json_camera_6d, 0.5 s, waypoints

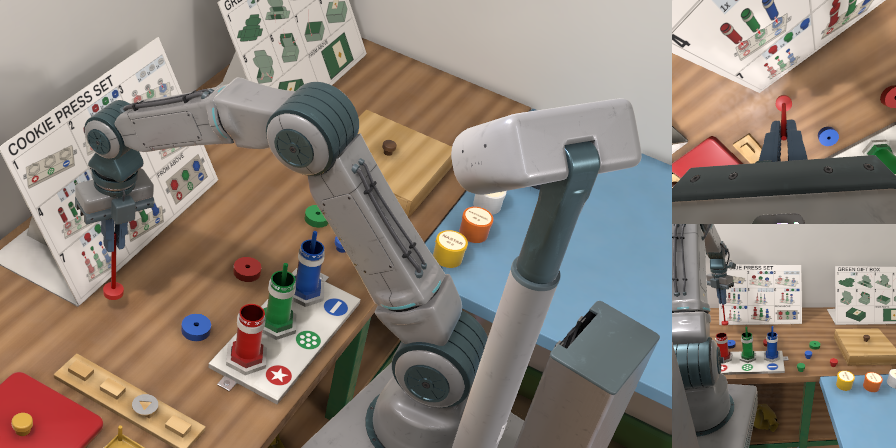R -354 28 1764, -14 74 66, 85 -25 46, 7. Base. Camera 1367, 13 -75 -65
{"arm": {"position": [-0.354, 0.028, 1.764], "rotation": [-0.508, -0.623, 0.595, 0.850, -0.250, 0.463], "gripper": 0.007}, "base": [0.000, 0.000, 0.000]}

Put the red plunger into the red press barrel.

{"arm": {"position": [-0.197, 0.015, 1.669], "rotation": [-0.614, -0.575, 0.541, 0.778, -0.329, 0.535], "gripper": 0.006}, "base": [0.000, 0.000, 0.000]}
